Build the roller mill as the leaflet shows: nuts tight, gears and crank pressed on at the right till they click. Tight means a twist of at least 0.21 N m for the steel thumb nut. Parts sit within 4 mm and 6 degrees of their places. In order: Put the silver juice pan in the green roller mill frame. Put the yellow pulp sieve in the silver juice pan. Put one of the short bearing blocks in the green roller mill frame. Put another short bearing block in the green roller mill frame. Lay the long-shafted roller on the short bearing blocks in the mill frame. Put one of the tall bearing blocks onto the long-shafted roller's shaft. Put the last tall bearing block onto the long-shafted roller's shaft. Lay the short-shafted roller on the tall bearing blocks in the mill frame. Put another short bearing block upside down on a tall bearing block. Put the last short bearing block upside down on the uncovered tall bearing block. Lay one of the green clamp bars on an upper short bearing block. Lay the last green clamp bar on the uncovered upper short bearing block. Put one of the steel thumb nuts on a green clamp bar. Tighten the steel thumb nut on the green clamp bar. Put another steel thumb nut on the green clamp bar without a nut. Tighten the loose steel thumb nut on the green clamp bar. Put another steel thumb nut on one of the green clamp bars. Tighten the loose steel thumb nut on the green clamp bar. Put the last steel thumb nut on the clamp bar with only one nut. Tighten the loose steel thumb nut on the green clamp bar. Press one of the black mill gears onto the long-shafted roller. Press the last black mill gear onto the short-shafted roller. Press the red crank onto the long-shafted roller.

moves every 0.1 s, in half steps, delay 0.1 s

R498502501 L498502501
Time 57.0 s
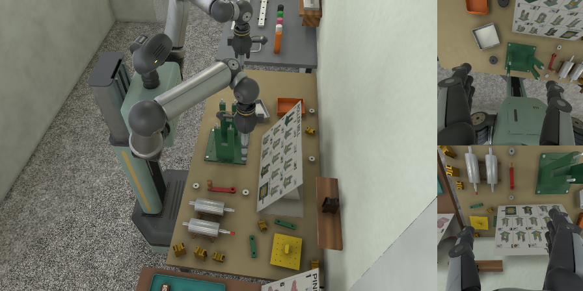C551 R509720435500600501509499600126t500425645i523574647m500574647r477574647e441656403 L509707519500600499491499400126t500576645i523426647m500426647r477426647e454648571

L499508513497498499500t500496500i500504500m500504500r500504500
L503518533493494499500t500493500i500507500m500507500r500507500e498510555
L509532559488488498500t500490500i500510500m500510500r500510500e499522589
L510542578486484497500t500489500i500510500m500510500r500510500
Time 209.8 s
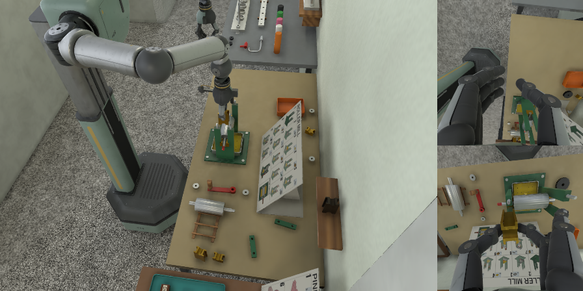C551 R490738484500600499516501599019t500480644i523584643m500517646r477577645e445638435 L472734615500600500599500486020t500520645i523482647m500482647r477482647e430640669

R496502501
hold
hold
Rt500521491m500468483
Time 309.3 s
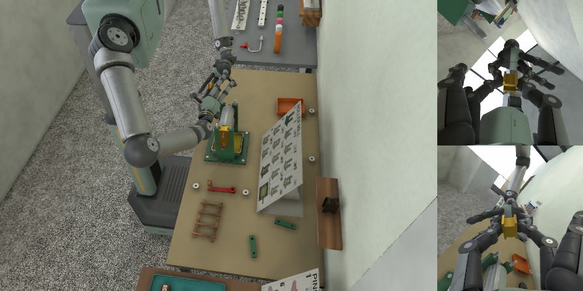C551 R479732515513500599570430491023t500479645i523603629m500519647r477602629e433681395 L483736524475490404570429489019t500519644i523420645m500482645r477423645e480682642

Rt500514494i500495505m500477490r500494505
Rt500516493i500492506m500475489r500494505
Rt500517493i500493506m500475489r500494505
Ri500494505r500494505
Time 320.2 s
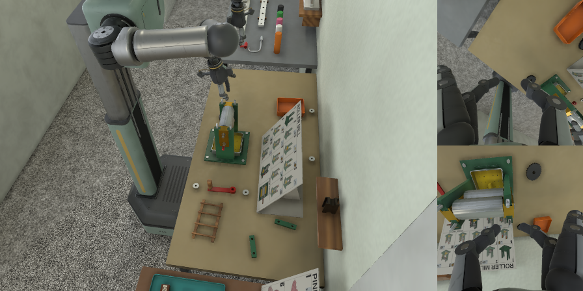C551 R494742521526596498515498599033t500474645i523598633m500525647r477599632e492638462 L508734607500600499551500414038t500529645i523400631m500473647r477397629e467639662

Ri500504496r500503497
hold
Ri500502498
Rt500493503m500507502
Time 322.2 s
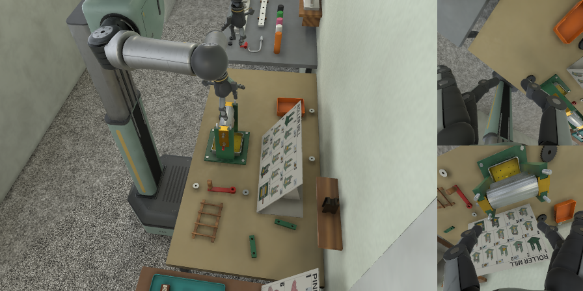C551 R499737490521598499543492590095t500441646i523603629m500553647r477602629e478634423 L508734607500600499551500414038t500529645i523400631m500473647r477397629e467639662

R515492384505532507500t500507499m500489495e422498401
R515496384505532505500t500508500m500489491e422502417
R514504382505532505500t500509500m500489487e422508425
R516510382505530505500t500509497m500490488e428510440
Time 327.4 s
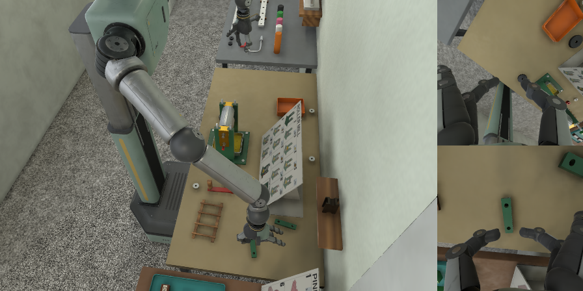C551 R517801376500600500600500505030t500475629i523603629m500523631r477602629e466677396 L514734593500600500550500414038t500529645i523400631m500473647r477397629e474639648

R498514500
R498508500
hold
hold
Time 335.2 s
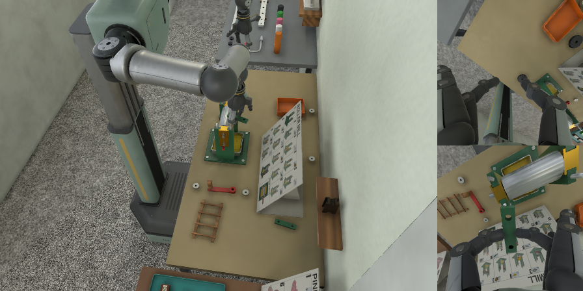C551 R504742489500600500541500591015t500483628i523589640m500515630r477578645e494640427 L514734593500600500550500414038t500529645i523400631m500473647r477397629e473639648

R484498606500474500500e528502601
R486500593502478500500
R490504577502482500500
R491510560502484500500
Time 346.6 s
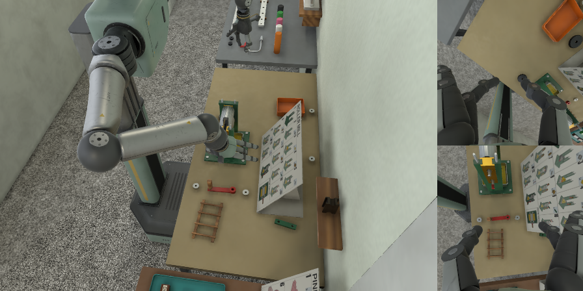C551 R494734432516589542598489484101t500440645i523600631m500559646r477601630e420648370 L514734593500600500550500414038t500529645i523400631m500473647r477397629e474639648

hold
hold
B502499500
B511495500
B524489500
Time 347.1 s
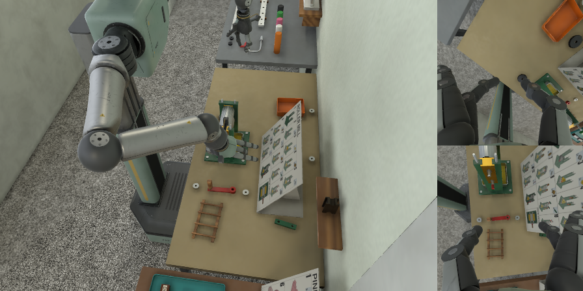C551 R495734432517589542598489484101t500440645i523600631m500559646r477601630e421648369 L515734593500600500550500414038t500529645i523400631m500473647r477397629e475639647

B535483499
B541479499
B543479499
B538482500
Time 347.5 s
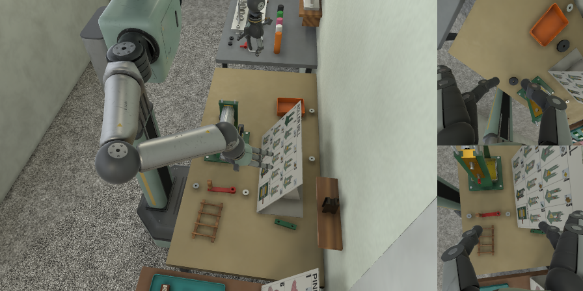C551 R512734420516589542598490484101t500440645i523600631m500559646r477601630e436648358 L532734581500600500550500414038t500529645i523400631m500473647r477397629e491639636

B528487500
B515493500
hold
hold
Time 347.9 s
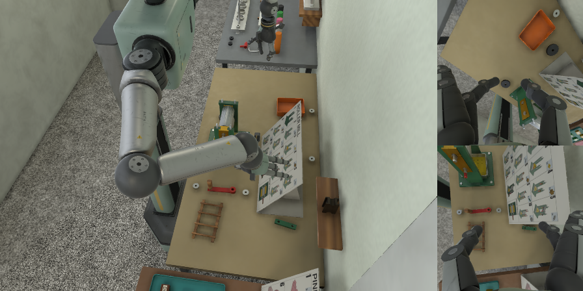C551 R519734415516589542598490484101t500440645i523600631m500559646r477601630e443648353 L539734576500600500550500413038t500529645i523400631m500473647r477397629e498639631

hold
hold
hold
hold
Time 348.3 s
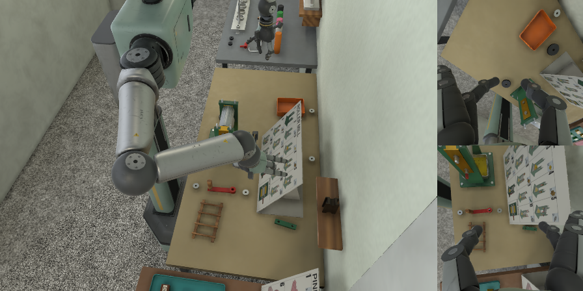C551 R518734416516589542598490484101t500440645i523600631m500559646r477601630e443648353 L539734576500600500550500414038t500529645i523400631m500473647r477397629e498639631

hold
hold
hold
R499504496
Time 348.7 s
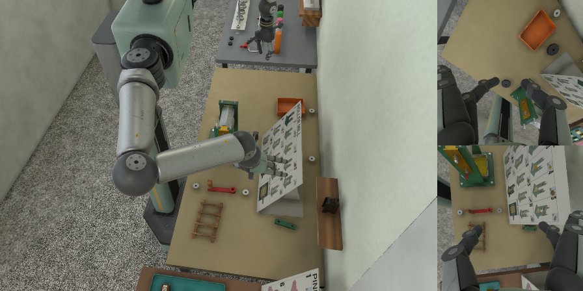C551 R518734416517589542598489484101t500440645i523600631m500559646r477601630e443648353 L538734577500600500550500414038t500529645i523400631m500473647r477397629e498639631

R501518480500502500500
R502536461500504502500
R505554441501506504500
R506568422503506504500
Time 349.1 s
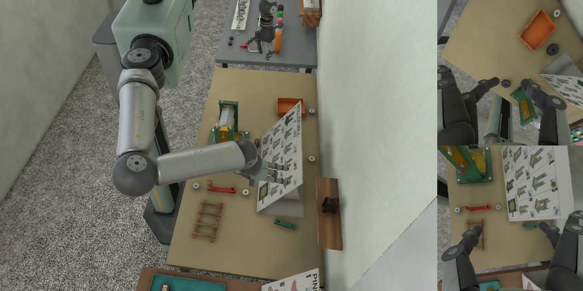C551 R519741408516589542598491481101t500440645i523600631m500559646r477601630e443649353 L539734576500600500550500414038t500529645i523400631m500473647r477397629e498639631

R509578414503508504500
R513584413500508502500
R522588422500508502500
R530594434501510504500
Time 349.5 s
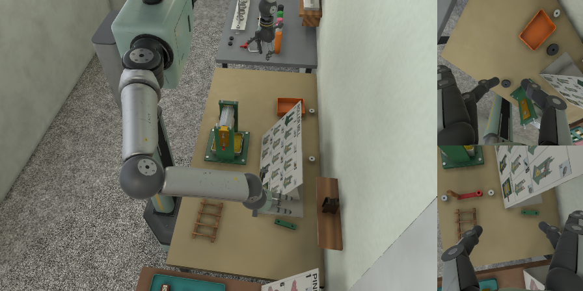C551 R523759389516589543597494476101t500440645i523600631m500559646r477601630e448653354 L539734576500600500550500414038t500529645i523400631m500473647r477397629e498639631

R546598456501510504500e580536522
R557598479498508502500e590546530
R568594506498508502500e594554542
R567586524500510502500
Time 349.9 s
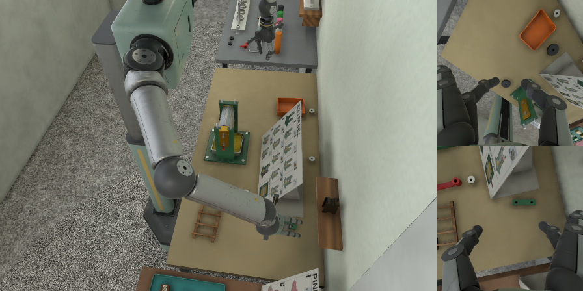C551 R535780384516589543595498470101t500440645i523600631m500559646r477601630e467663361 L539734576500600500550500414038t500529645i523400631m500473647r477397629e498639631

R562574531500508502500
R549564529500506502500
R538550524500506500500
R525542518
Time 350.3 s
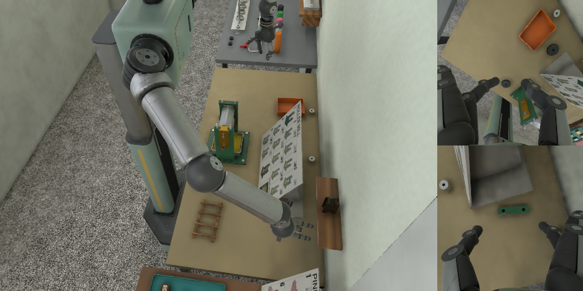C551 R546794389516589543594500465101t500440645i523600631m500559646r477601630e481676372 L539734576500600500550500414038t500529645i523400631m500473647r477397629e498639631

R515536516498504500500
R510530513
R506522511
R504518510
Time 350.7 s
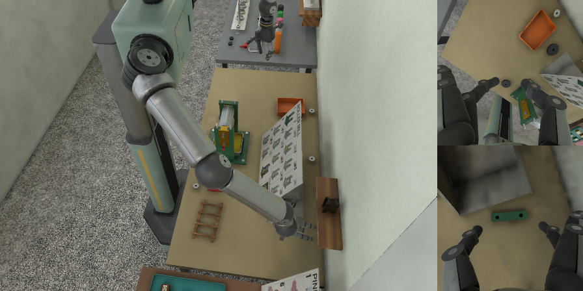C551 R549800392516589542593500463101t500440645i523600631m500559646r477601630e485681377 L539734576500600500550500414038t500529645i523400631m500473647r477397629e498639631

R499516506
R499514506
R501508504
hold
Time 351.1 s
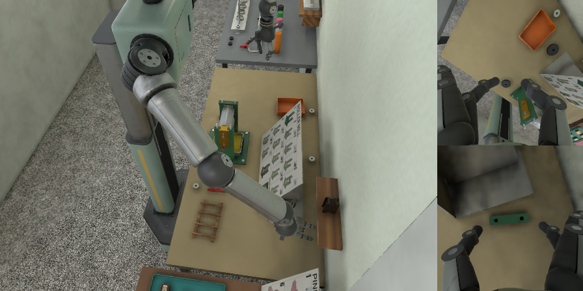C551 R550803394516589542593500463101t500440645i523600631m500559646r477601630e485683379 L539734576500600500550500414038t500529645i523400631m500473647r477397629e498639631

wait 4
R498502500
hold
hold
hold
R499514506500498500500
R500526514
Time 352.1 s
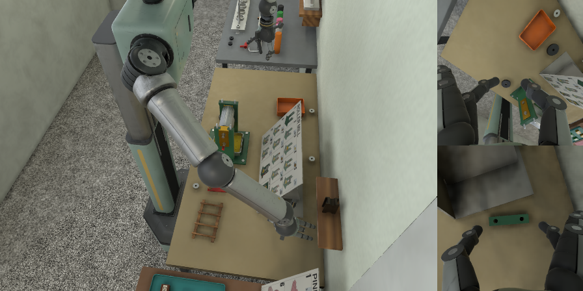C551 R550804394516589542593500463101t500440645i523600631m500559646r477601630e486684380 L539734576500600500550500414038t500529645i523400631m500473647r477397629e498639631

R503530518
R504526515
R502516510
hold
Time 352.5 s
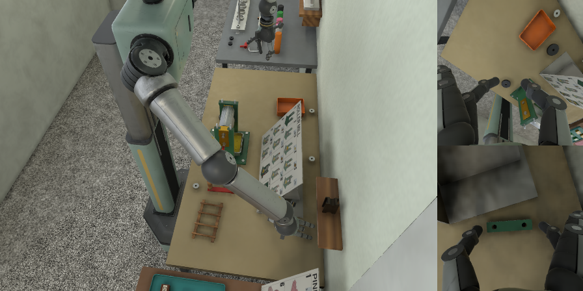C551 R550810397516589542593501464101t500440645i523600631m500559646r477601630e488689385 L539734576500600500550500414038t500529645i523400631m500473647r477397629e498639631

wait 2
R498502500
hold
R498502500
R498504500
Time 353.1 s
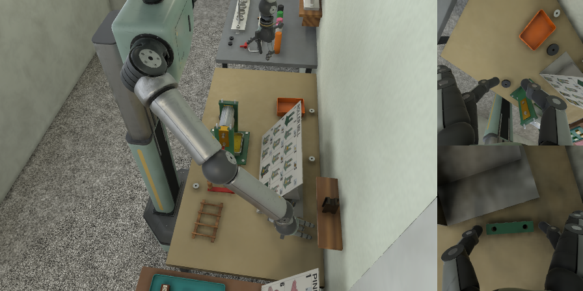C551 R550810397516589542593500464101t500440645i523600631m500559646r477601630e488689385 L539734576500600500550500414038t500529645i523400631m500473647r477397629e498639631

R498506500
R498506500
hold
R498506500
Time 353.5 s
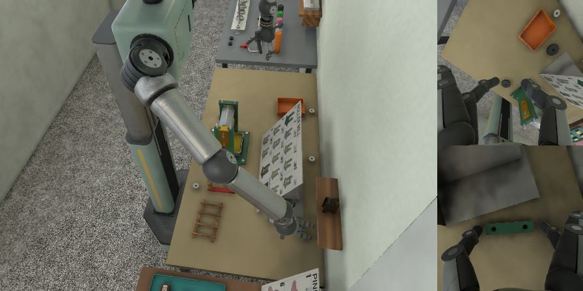C551 R551810397516589542593500464101t500440645i523600631m500559646r477601630e488689386 L539734576500600500550500414038t500529645i523400631m500473647r477397629e498639631

R498500500
hold
R500502500
hold
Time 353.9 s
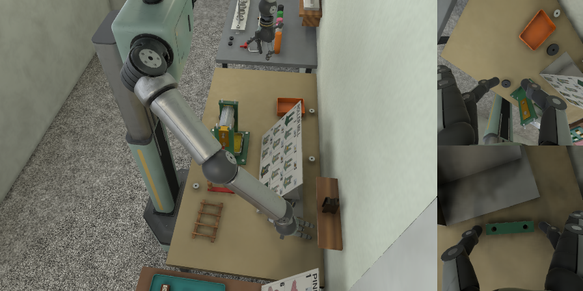C551 R551810397516589542593500464102t500439645i523600631m500559646r477601630e488689386 L539734576500600500550500414038t500529645i523400631m500473647r477397629e498639631

hold
hold
Rt500504500i500503498m500496500
Rt500507500m500492500
Rt500510500m500489500
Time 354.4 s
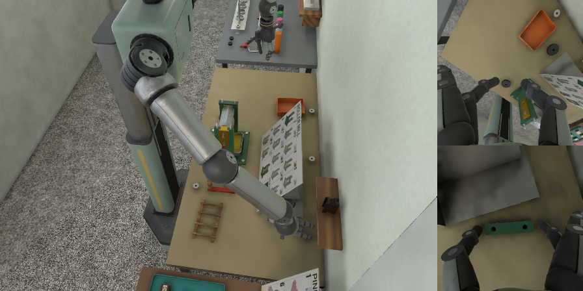C551 R551810397516589542593500464097t500442645i523601630m500556646r477601630e488689386 L539734576500600500550500414038t500529645i523400631m500473647r477397629e498639631

Rt500509500m500494500
Rt500507500m500494500
Rt500498501i500499501m500495501r500501499
Rt500500501i500494505m500490501r500497502
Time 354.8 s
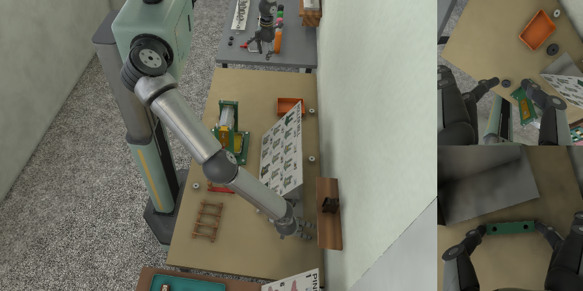C551 R551810397516589542593500464086t500447645i523602629m500551646r477601631e488689386 L539734576500600500550500414038t500529645i523400631m500473647r477397629e498639631

Rm500491501r500495505
R496502501t500506500i500494505m500490500r500494505
Rt500507500i500494505r500496503
Rt500507500i500494505r500496503
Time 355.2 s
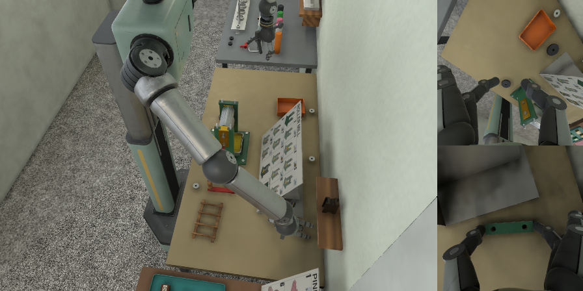C551 R551810397516589542593500464084t500446645i523596635m500548647r477595636e488689386 L539734576500600500550500414038t500529645i523400631m500473647r477397629e498639631

R493502493i500494505m500491500
R483502482i500498502m500490500r500497502
R475502472
R473502470
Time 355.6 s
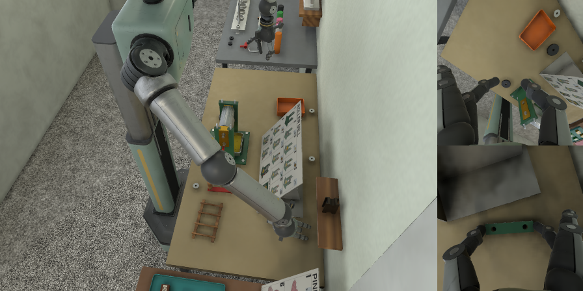C551 R548810394516589542593500464084t500447645i523591639m500548647r477591638e486689383 L539734577500600500550500414038t500529645i523400631m500473647r477397629e498639631

R473502472r500498501
R475502470
R475502472i500501499r500497502
R475502470r500496502
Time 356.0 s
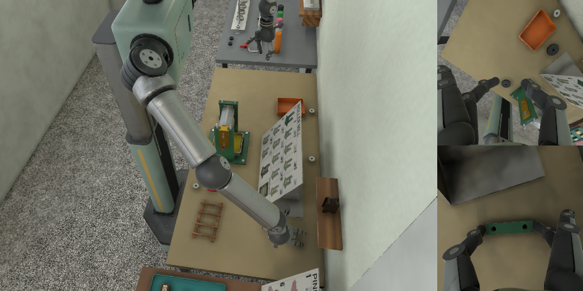C551 R543810387516589542593500464084t500447645i523589640m500548647r477590639e483688380 L539734577500600500550500414038t500529645i523400631m500473647r477397629e498639631

R475502472
R475502470
R480502477r500495503
hold
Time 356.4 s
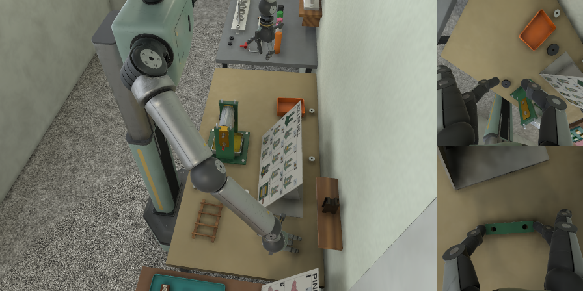C551 R538810382516589542593500464084t500447645i523587641m500548647r477588640e480688378 L539734576500600500550500414038t500529645i523400631m500473647r477397629e498639631

Rr500494503
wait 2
Rt500503500i500502499m500495500r500498501
Rt500501500i500501500m500501500r500500501
Rt500499500r500500501
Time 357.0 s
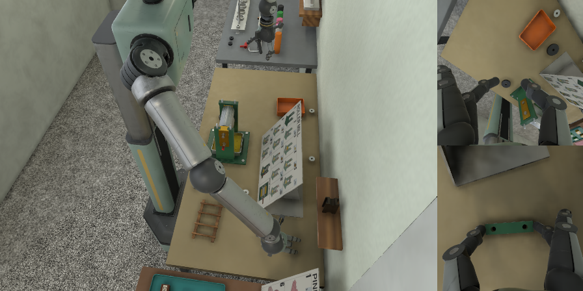C551 R538810381516589542593500464085t500446645i523587641m500549647r477588640e480688377 L539734576500600500550500414038t500529645i523400631m500473647r477397629e498639631

Rr500499500
Rt500498500m500501500r500501499
Rt500498500i500502499
Rt500495500i500503498m500506500
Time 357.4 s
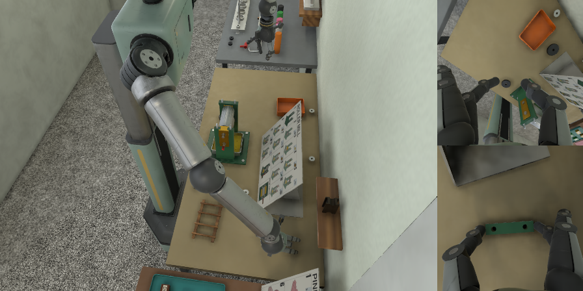C551 R538810381516589542593500464088t500445645i523586642m500550647r477589639e480688377 L539734576500600500550500414038t500529645i523400631m500473647r477397629e498639631

Rt500494500i500507495m500509500r500505496
Rt500496500i500507495m500509500r500507495
Ri500508494r500508494
Ri500509493r500509493
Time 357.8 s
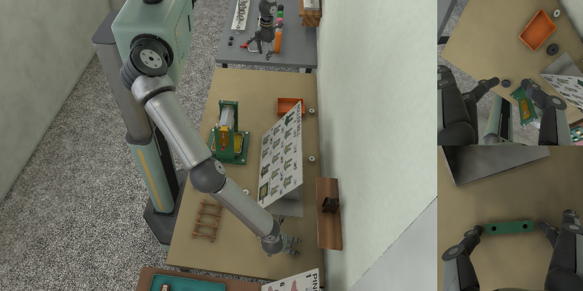C551 R538810381516589542593500464101t500441645i523593637m500559647r477595635e480688378 L539734576500600500550500414038t500529645i523400631m500473647r477397629e498639631

Ri500508493r500507494
Ri500506495r500505496
R498502500i500504497
Rm500500499
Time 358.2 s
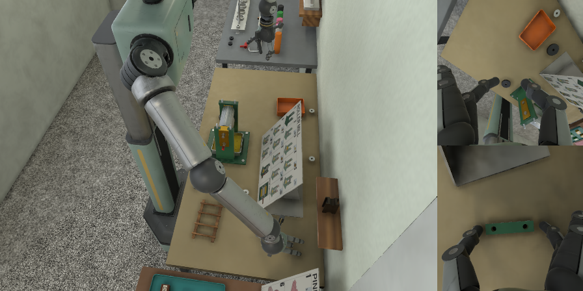C551 R538810381516589542593500464102t500440645i523602629m500560647r477603629e480688378 L539734576500600500550500414038t500529645i523400631m500473647r477397629e498639631

Rm500499500
hold
R497494496i500502498m500499500
R494480491m500498500
R494472487m500499500
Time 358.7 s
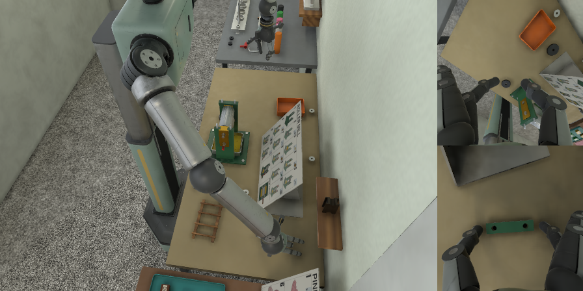C551 R537808380516589542593500464101t500440645i523601631m500559646r477603629e479686376 L539734576500600500550500414038t500529645i523400631m500473647r477397629e498639631

R492474489
R494478491
R494484491
R497490492
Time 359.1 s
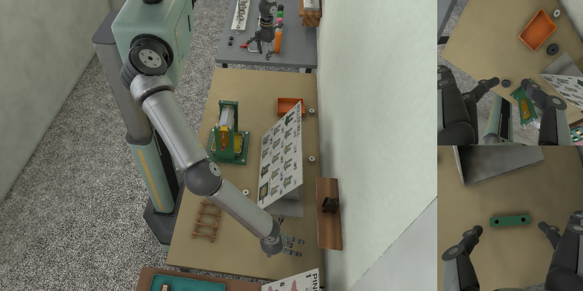C551 R536803378516589542593500464100t500440645i523601631m500558646r477603629e477682372 L539734576500600500550500414038t500529645i523400631m500473647r477397629e498639631

R498496498
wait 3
Rt500497500m500502501
Rt500493501m500506501
Rt500489501m500508501
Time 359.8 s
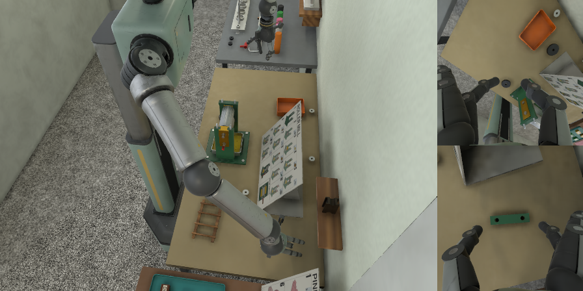C551 R536802378516589542593500464106t500438646i523601631m500561647r477603629e476681372 L539734576500600500550500414038t500529645i523400631m500473647r477397629e498639631

Rt500487499m500509500
Rt500490499m500506500
Rt500495499m500507499
Rt500497499
